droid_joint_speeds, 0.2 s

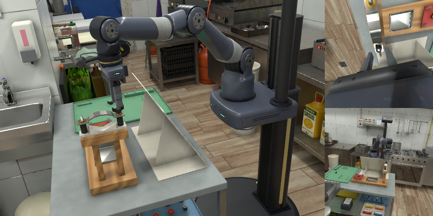R joints -25 58 21 0 101 18, 628 272 1169, 0 0 -100, 14 -99 0, 37. Torso joints 585. Base. Camera 700 1166 1556, -21 -88 -43, -96 27 -8

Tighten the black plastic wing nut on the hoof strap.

[-0.01, 0.01, -0.02, -0.01, 0.01, -2.09, 0.67, 0.000, 0.000, 0.000, 0.00]
